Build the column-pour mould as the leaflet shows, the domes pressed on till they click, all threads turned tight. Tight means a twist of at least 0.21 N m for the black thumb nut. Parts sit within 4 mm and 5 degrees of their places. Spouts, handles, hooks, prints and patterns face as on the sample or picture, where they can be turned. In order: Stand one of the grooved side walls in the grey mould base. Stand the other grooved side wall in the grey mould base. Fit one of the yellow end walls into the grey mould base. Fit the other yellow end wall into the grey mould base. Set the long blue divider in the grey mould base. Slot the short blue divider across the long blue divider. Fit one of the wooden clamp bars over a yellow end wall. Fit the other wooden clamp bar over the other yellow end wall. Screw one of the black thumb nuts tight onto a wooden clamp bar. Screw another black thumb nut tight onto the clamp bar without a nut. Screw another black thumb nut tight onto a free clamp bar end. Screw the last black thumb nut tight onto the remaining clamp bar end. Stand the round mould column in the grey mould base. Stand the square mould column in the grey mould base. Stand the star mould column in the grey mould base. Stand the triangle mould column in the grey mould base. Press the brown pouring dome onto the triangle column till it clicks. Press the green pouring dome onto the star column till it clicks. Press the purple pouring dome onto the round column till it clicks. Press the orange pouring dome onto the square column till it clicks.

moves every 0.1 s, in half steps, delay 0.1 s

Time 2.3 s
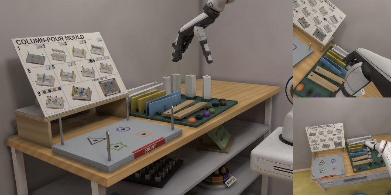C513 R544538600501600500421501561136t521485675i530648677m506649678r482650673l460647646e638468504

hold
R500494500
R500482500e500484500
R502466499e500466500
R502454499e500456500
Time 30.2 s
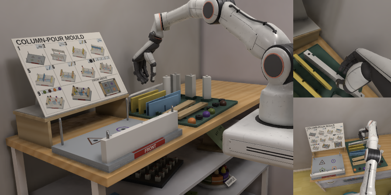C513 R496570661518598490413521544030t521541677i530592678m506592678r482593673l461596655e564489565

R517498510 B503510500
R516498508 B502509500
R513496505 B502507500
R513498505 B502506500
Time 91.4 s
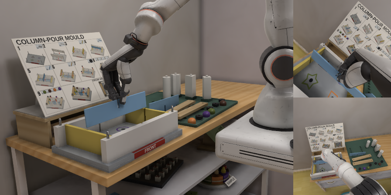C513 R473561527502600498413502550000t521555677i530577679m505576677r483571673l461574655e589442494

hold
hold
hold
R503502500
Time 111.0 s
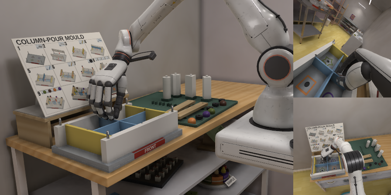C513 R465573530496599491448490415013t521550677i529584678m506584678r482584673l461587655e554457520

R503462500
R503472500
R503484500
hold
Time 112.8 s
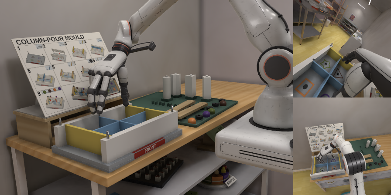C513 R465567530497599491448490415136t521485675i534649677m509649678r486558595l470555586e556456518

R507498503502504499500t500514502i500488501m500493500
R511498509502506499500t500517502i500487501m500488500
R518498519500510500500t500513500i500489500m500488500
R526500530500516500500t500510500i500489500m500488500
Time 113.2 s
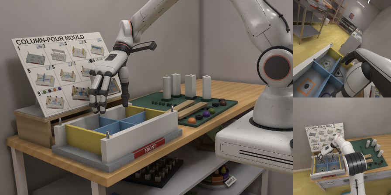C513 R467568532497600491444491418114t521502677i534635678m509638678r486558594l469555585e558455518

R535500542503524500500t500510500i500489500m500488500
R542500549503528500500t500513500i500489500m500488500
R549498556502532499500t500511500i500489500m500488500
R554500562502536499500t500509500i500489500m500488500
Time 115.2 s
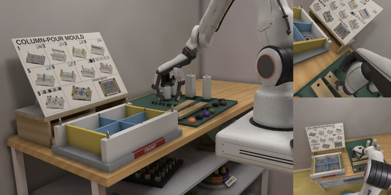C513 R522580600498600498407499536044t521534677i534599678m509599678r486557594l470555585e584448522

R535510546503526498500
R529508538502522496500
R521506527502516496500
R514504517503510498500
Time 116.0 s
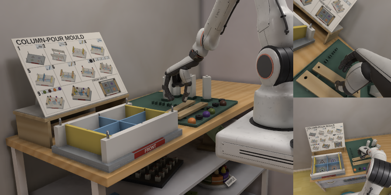C513 R529582610500600500415500553044t521534677i534599678m509599678r486557594l470555585e585449524

hold
hold
R500502500
R502510499
R500518497
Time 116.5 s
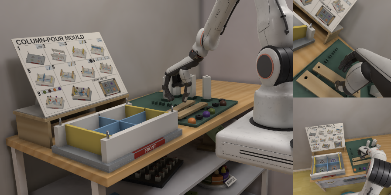C513 R529583610500600500415500553044t521534677i534599678m509599678r486557594l470555585e585449525

R500524497
R502524499
R502524499
R502518499
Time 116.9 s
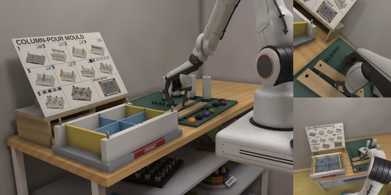C513 R529589610500600500415500553044t521534677i534599678m509599678r486557594l470555585e584451528

R500512497
R502504499
hold
R502500499
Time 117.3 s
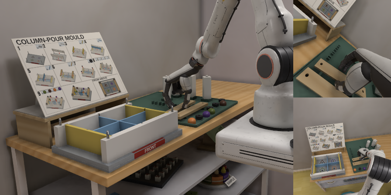C513 R529591610500600500415500553043t522534677i534599678m509599678r486557594l470555585e583451530

hold
hold
R497498500
R496498501
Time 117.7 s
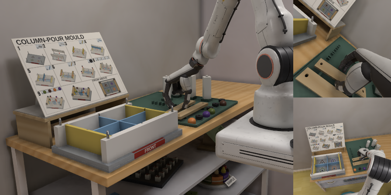C513 R529591610500600500415500553043t522534677i534599678m509599678r486557594l470555585e583451530

R495502503
R495504503
R496506501
R497506500
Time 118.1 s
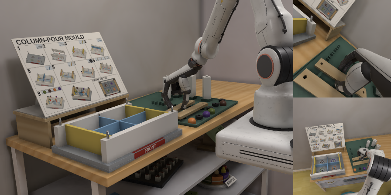C513 R528592611500600500415500553043t522534677i534599678m509599678r486557594l470555585e582452531

hold
hold
R502498499
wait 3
R500498497
R499498496
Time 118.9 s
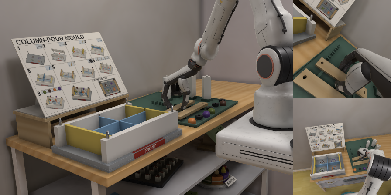C513 R528592611500600500415500553043t522534677i534599678m509599678r486557594l470555585e582452531

hold
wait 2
Rt500505500i500497501m500495500
Rt500506500
Rt500506500i500496501m500494500
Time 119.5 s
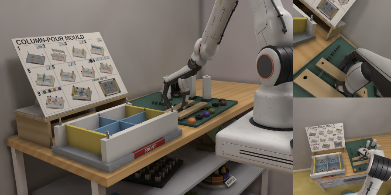C513 R528592611500600500415500553040t522536677i534597678m509597678r486557594l470555585e582452531

Rt500501500i500498500m500499500
Rt500508498i499495499m499496499r500501498l500500499
Rt501517496i499492498m499493497r500500496l501500496
Rt502524493i499489497m499489496r500500496
Rr500500496l501501496
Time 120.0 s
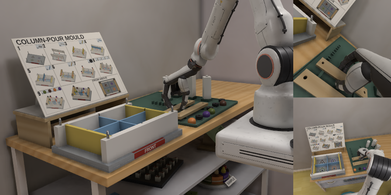C513 R528592611500600500415500553035t521538677i533595679m509595678r486557591l470555582e582452531

R502496499t502523494i499488497m500488496r500500496l501501496
R500490497r500501496
R499482496500498500500r500501496l501501497
R496476491500494500500r500501496l500501497
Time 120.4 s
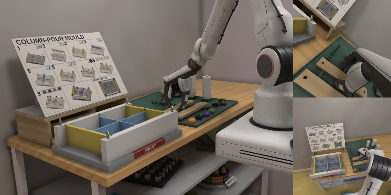C513 R528591611500600500415500553035t521539677i534595678m509595678r486557587l470556578e582452530

R494470485500490500500
R491466477500484500500r500501496l500501497
R487464468500478500500
R484464460500472500500
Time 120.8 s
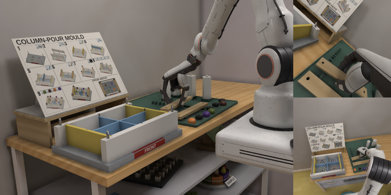C513 R526585607500600500411500545034t521539677i534595678m509594678r486558582l470558574e584449525

R480466455500470500500r499502498l500501498
R478470452498466501500
R477472447497464500500
R477472447497464500500r500502499
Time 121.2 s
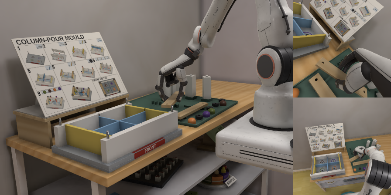C513 R521578597500600501403500522034t521539677i534595678m509594678r486560580l469559572e584447520

R476472449498464501500
R476472449498462501500
R475474447497462500500
R476474446497464500500
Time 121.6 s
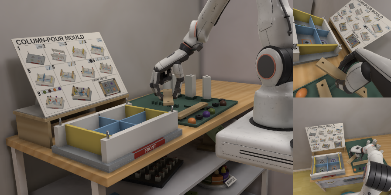C513 R516573586500600501400500495034t521539677i534595678m509594678r486561579l469559572e584446517

R477472447498464501500
R477472447498464501500
R476472449497464500500
R476474449497464500500
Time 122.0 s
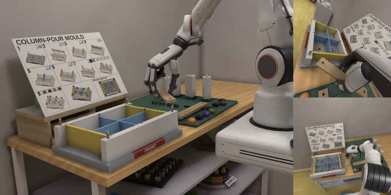C513 R511567575500600501405500469034t521539677i534595678m509594678r486561579l469559572e583446514

R476476449498464501500
R477480447498464501500
R477484447497464500500
R478490452497466500500
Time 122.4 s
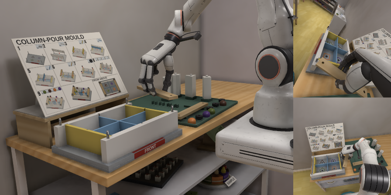C513 R506562564500600501417500444034t521539677i534595678m509594678r486561579l469559572e581446513

R478498455497468500500
R481504459498472501500
R486508466500476500500
R491510477500484500500
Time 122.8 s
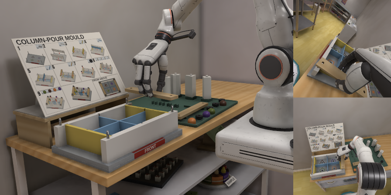C513 R501562555500600501432500427034t521539677i534595678m509594678r486561579l469559572e578447514

R494512485498490501500
R497510492498494501500
R499506496
R502502499
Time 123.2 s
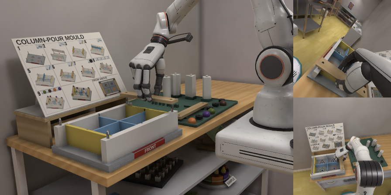C513 R500565552500600501437501422034t521539677i534595678m509594678r486561579l469559572e576447515

hold
hold
hold
R503500500498498501500
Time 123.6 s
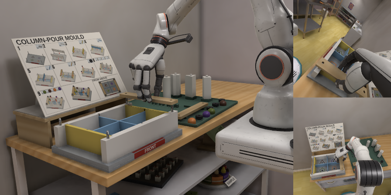C513 R500565552500600500437500422034t521539677i534595678m509594678r486561579l469559572e576447515

R504502502
R505504504497498502500
R505504504498498504500
hold
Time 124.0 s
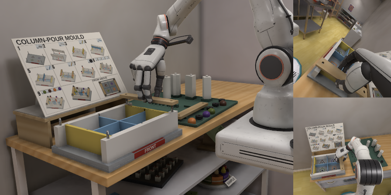C513 R500566552498600498438498421034t521539677i534595678m509594678r486561579l469559572e575448517

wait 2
Rt503523494i498487497
hold
R504498499
hold
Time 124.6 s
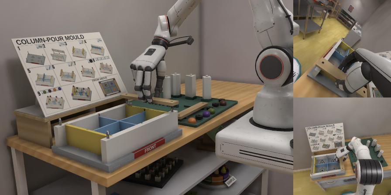C513 R501567553498600498439498421034t522539677i534595679m509594678r486561579l469559572e575448517

R503498500
hold
hold
R502500499502498499500
R502504499
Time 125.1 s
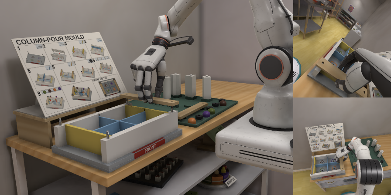C513 R501567553499600499439498421034t522539677i534595679m509594678r486561579l469559572e575448517

R500508500500498500500
R500510500
R502508499
R502504499
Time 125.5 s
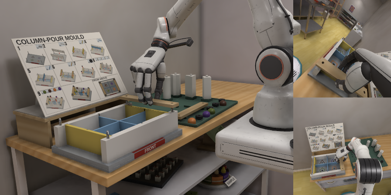C513 R501569553499600499440498420034t522539677i534595679m509594678r486561579l469559572e574449518

hold
R503498500
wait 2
R502502499
R503506498
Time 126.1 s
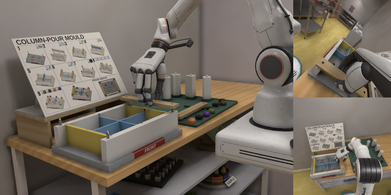C513 R501569553499600499440498420034t522539677i534595679m509594678r486561579l469559572e574449518

R502506499
R500502500
R499500498
hold
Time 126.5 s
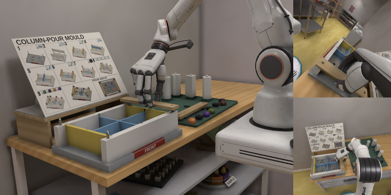C513 R501571553499600499440498420034t522539677i534595679m509594678r486561579l469559572e573449518

R502498496
R505498497
R506498498
R506498501
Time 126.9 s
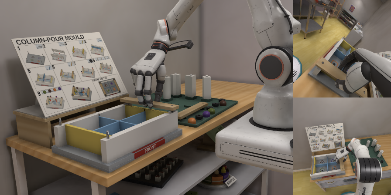C513 R501571552499600499440498420034t522539677i534595679m509594678r486561579l469559572e574449518

R504500502499500498500
R502500503
R501502502
R500504500
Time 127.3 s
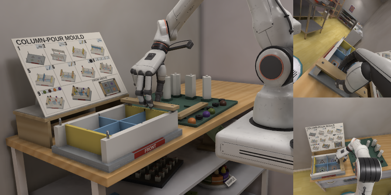C513 R501571553499600498440498420034t522539677i534595679m509594678r486561579l469559572e573449519

R502504499
hold
R502498499
hold
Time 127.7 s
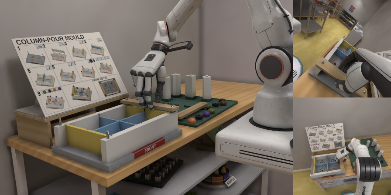C513 R501572553499600498440498420034t522539677i534595679m509594678r486561579l469559572e573449519

hold
R502500499
R502502499501500502500
R502504499
R502506499
R502506499
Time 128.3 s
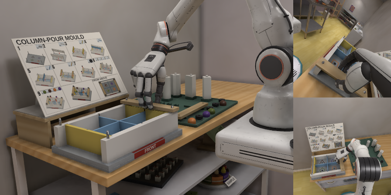C513 R501573553499600499440498420034t522539677i534595679m509594678r486561579l469559572e573450519

R500504497
hold
hold
hold
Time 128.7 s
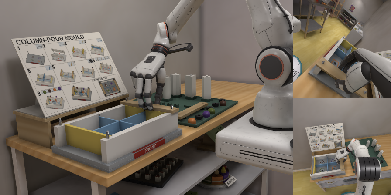C513 R500573552499600499440498420035t522538677i534595678m510594678r486561579l469559572e572450519

Rt501512497i499494498m500494498
Rt501500500i500499500m500499500
Rt500499500i500501500m500501500
Rt500499500i500502500m500502500
Rt500499500i500502500m500503500
Rt500498500i500503500m500503500
Rt500495500i500505500m500505500r500497504l501498505
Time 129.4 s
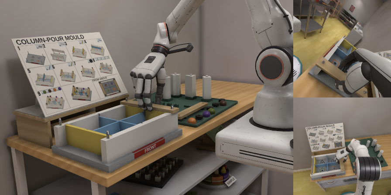C513 R501574552499600499440498420041t522536677i534598679m510597678r486561579l469559572e572450519

Ri500503500m499503500r500496505l500498504
Rt499498500r500499507l501497508
Rr500499505l500499505
R503494500
